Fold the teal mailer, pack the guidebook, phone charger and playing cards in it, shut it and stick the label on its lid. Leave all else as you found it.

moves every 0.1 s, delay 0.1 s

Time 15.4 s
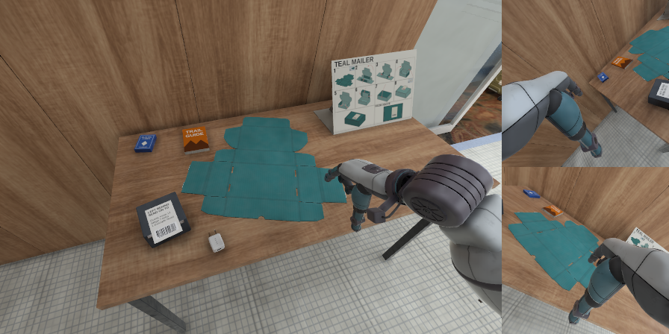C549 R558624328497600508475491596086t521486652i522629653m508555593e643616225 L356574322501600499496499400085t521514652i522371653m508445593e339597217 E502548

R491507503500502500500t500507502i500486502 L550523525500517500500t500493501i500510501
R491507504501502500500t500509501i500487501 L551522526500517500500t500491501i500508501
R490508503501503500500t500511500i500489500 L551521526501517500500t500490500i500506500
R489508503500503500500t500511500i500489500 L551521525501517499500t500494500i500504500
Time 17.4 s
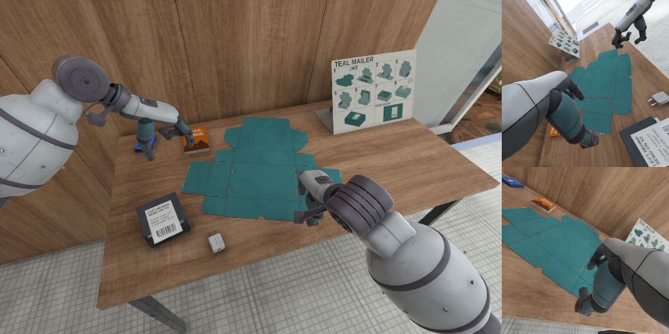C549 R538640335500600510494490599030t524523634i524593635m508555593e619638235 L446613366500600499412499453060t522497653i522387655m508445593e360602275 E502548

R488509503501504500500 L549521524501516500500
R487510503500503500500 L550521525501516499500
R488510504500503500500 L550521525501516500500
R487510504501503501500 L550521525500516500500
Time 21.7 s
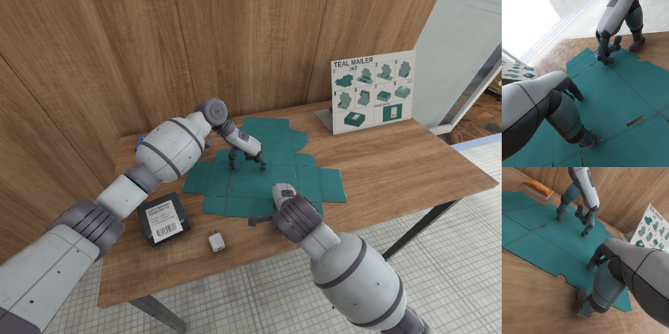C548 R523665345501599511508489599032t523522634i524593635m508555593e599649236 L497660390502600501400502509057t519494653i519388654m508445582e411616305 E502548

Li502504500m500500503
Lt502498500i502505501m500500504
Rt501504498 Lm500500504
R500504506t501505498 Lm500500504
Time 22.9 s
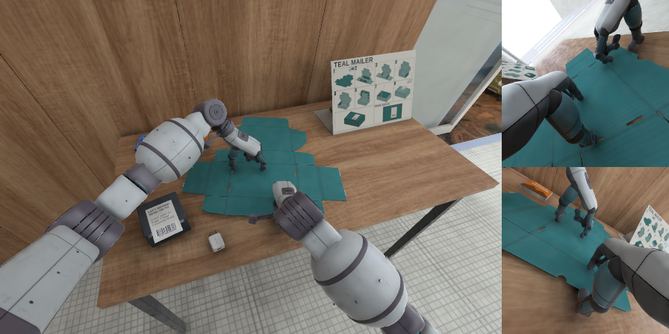C548 R523663346501599511508488599030t524523634i524593635m508555593e599648238 L497661390502600501400502508058t519494653i519387654m508445590e411617304 E502548

R500490511e496498511
R499489511499501500500e496498512
R499489508t500498501e496498513
R500487507t499496502
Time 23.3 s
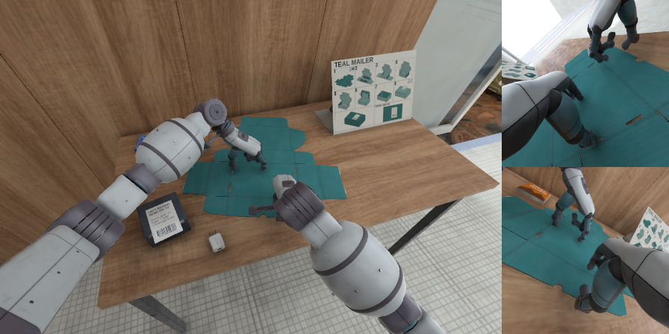C549 R523659349502599510509490599025t525528631i524593635m508555593e599648241 L497661390502600501400502508058t519495653i519386654m508445591e411617304 E502548

R501486508503500500500t499496502
R501484510507500500500t499498502
R501484511510500499500
R501485512511500499500
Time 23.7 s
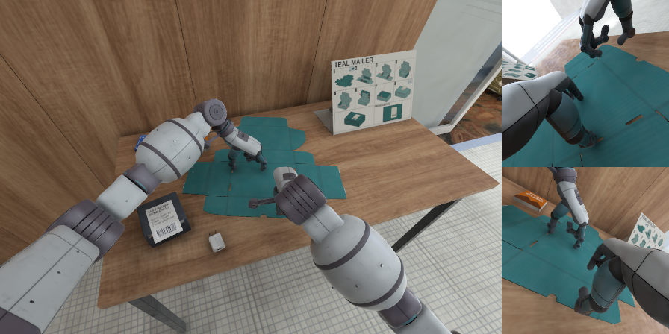C549 R524652352502599516509484598029t524524633i524593635m508555593e598647244 L497661390502600501400502508058t519495653i519387654m508445591e411617304 E502548

R501488514511500499500
R501490515510500500500
R501493517510500499500
R502495518509500499500
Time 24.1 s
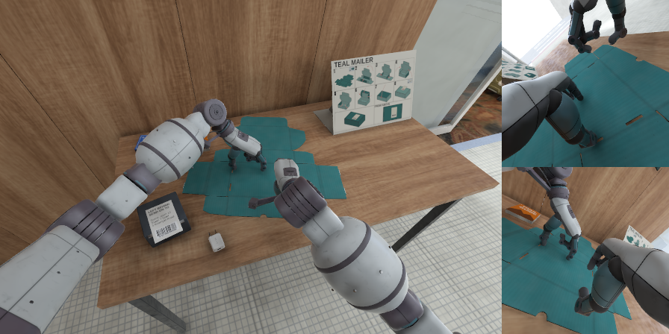C549 R524647358503595530508470595030t524524634i524593635m508555593e599647244 L497661390502600501400502508058t519495653i519387654m508445591e411617304 E502548

R502500518502500500500
R502503519494500501500e498495519
R501507520491500501500e496494524
R501509520491500501500
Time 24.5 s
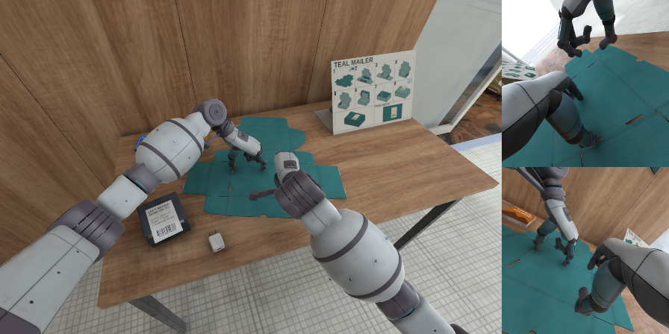C549 R525646364503595532508468594030t524524634i524593635m508555593e599646247 L497661390502600501400502508058t519495653i519387654m508445591e411617304 E502548

R501511520491500501500
R502509521492500501500
R502510521494499500500
R501511521
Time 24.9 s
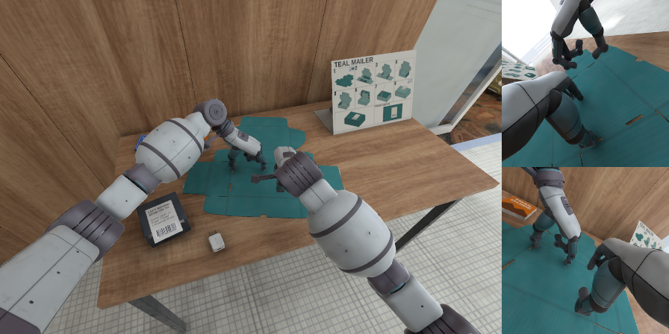C549 R525650372502598519509481598030t524524634i524593635m508555593e596644256 L497661390502600501400502508058t519495653i519387654m508445591e411617304 E502548

R501513519499500500500
R501513517
R502513513
R501511510
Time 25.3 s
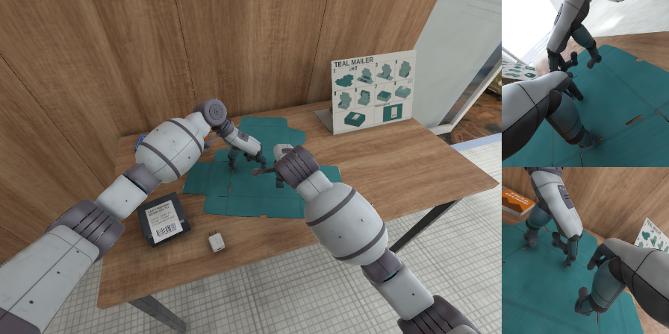C549 R526654378502598517508482598030t524524634i524593635m508555593e594643260 L497661390502600501400502508058t519495653i519387654m508445591e411617304 E502548

hold
R500502502
R500496497
R499492492
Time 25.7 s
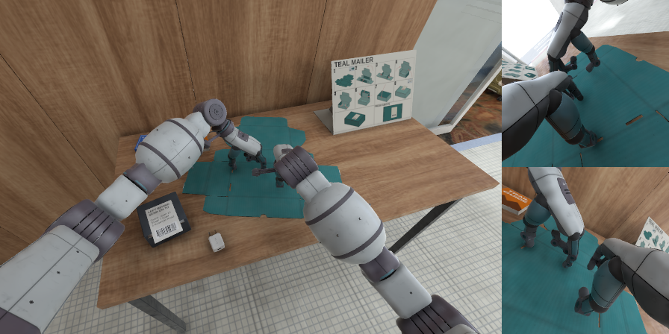C549 R526656380502598518508482598030t524524634i524593635m508555593e593643260 L497661390502600501400502508058t519495653i519387654m508445591e411617304 E502548

R499488487e506499498
R499488483
R499489480502500500500
R498492478505500500500
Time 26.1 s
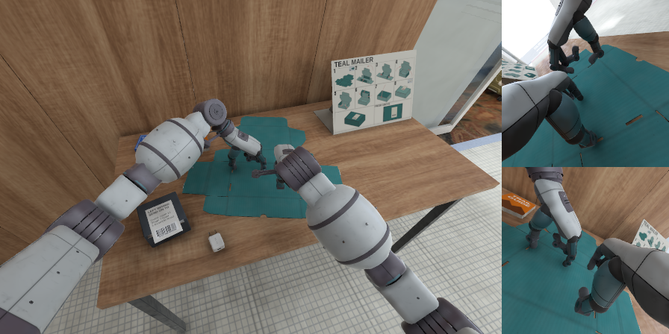C549 R526651375502598518508482598030t524524634i524593635m508555593e595643259 L497660390502600501400502508058t519495653i519387654m508445591e411617304 E502548

R498495478508500499500
R498497478508500499500
R499501478506500499500
R499504480504500500500e508503479
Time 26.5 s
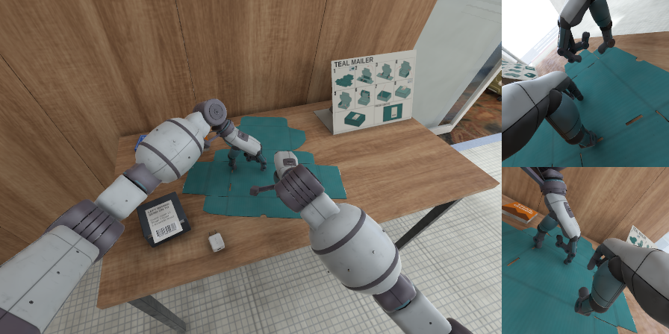C549 R525648364503596529508471595030t524524634i524593635m508555593e598645250 L497660390502600501400502508058t519495653i519387654m508445591e411617304 E502548

R499505488
hold
hold
hold
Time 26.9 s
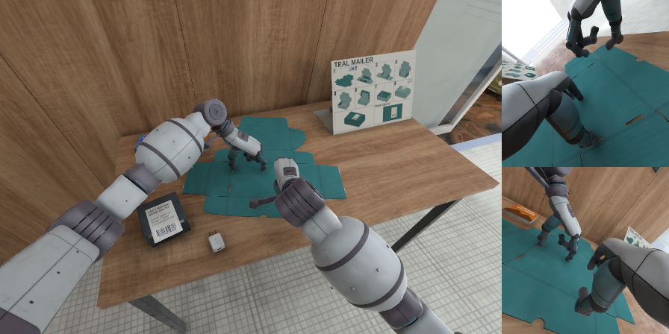C549 R524649360503595531508469595030t524524634i524593635m508555593e600646244 L497661390502600501400502508058t519495653i519387654m508445591e411617304 E502548

hold
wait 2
R500503501
hold
hold
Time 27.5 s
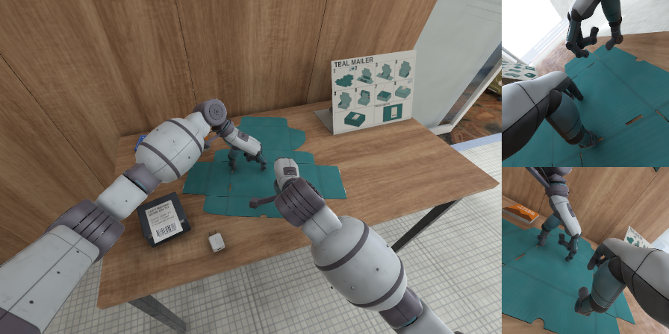C549 R524649360503595531508469595030t524524634i524593635m508555593e600646244 L497661390502600501400502508058t519495653i519387654m508445591e411617304 E502548

hold
R498505488495499500500
R495510475490498500500
R492516463487498501500
R492520462486498501500e500503488
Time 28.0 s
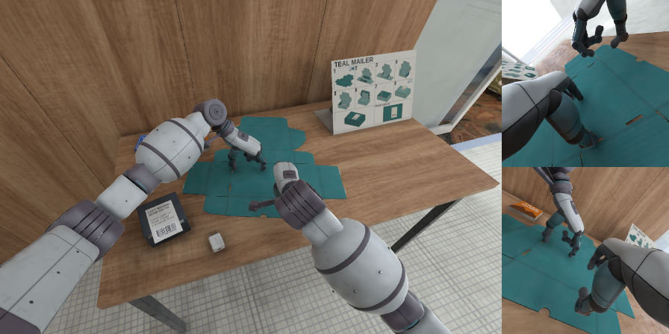C549 R523651355502597525507475596030t524524634i524593635m508555593e600647242 L497661390502600501400502508058t519495653i519387654m508445591e411617304 E502548

R494525474489498501500e502502489
R498525491e502501492
R500523500
R500515502
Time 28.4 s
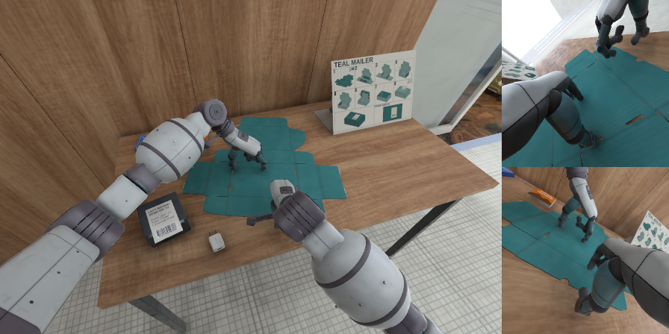C549 R521660343501599512505488599030t524524634i524593635m508555592e600648238 L497661390502600501400502508058t519495653i519387654m508445591e411617304 E502548

R500512503
R500511503
R500508505
R500504508
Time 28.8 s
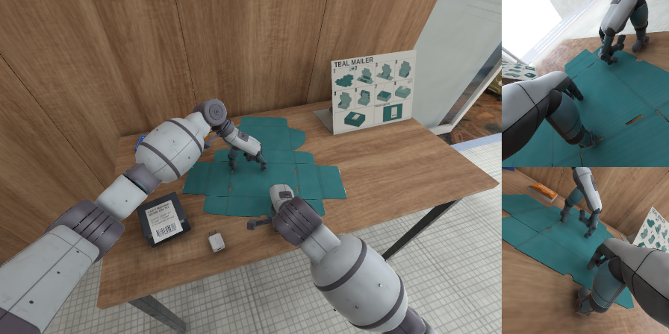C549 R521665343501599512505488599030t524524634i524593635m508555592e600648236 L497661390502600501400502508058t519495653i519387654m508445591e411617304 E502548

R500504511
R501504511
Rt500499500
hold
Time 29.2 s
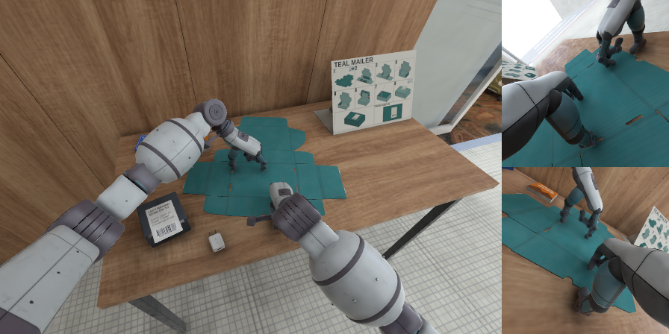C549 R521665346500599511505489599030t524524634i524593635m508555592e599648238 L497661390502600501400502508058t519495653i519387654m508445591e411617304 E502548

R501504504
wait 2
R501504504 L499518497499501504500
R501504505t500501501 L499519496499501505500
Rt500502501 L499520496498501506500
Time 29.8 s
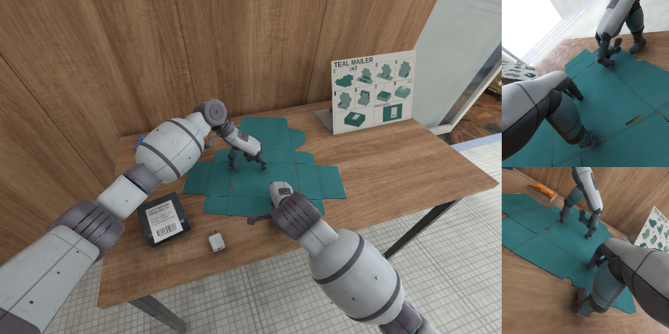C548 R521665347500599511505489599031t524522633i524593635m508555592e599648238 L497661390502600502400502508058t519495653i519387654m508445591e411617304 E502548

R501504506 L500521496
R501504507 L500522496498501506500
R501503507
R501502507t500503499
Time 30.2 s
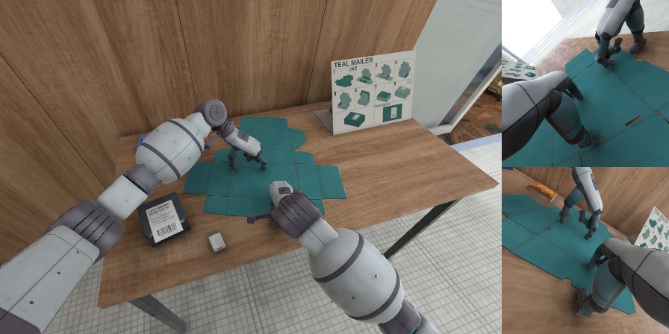C548 R521665347500599511505489599032t524522635i524593635m508555592e599648239 L497661390502600502400502507058t518495653i519386654m508445591e411617304 E502548

L499521496498502507500
R501500507t500504498
R501499507500500500500
R501496509
R501493510t500505497
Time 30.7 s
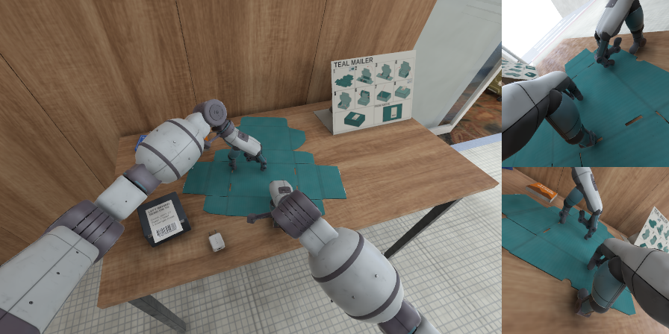C548 R521664347501599511505489599032t524521636i524593635m508555592e599648239 L497661390502600502400502507058t518495653i519386654m508445591e410617304 E502548

R501489511500501500500t500506496
R501488512499501500500t500507495
R501487514t500508495e499495516
R501486514t501508494e499495516
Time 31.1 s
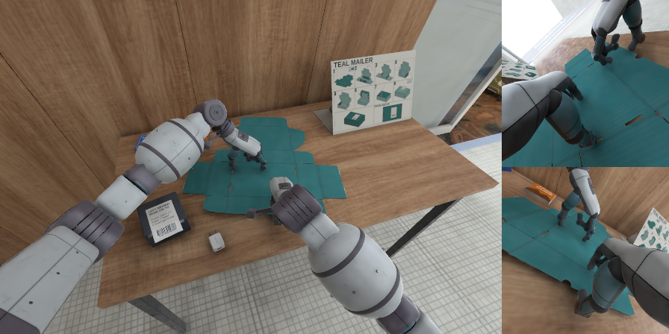C548 R521661348501600510505490599033t524520636i524593635m508555592e598648242 L497661390502600502400502507058t518495653i519386654m508445591e410617304 E502548

R501485515503500500500t501508494
R500485512507500500500t500499500
R500484511510500499500t500496503 L499521496
R501485512511500499500
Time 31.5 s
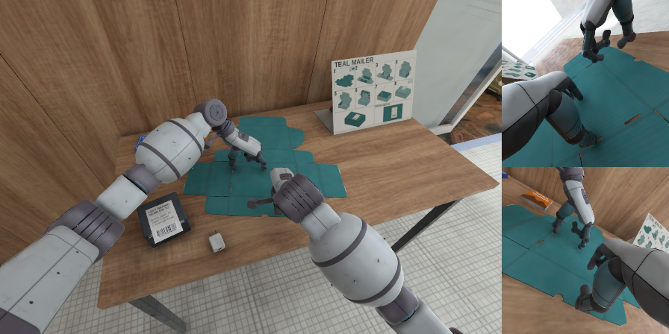C549 R521654353501599514505486599026t524528630i524593635m508555592e599646246 L497661390502600501400502508058t519494653i519385654m508445591e411617304 E502548

R501487514511500500500
R501490515510500500500t500499501
R501493517510500500500
R501495518509500500500
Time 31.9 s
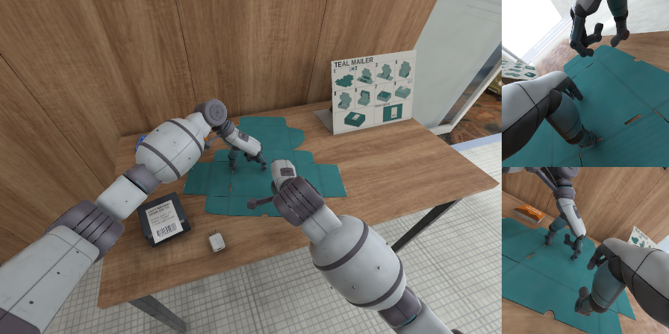C549 R522648358502596528505471596030t524524633i524593635m508555592e599646245 L497661390502600501400502508059t519494653i519385654m508445591e411617304 E502548

R501499519502500500500e500497510
R501503520495500500500
R501506521491500500500
R501509520491500501500
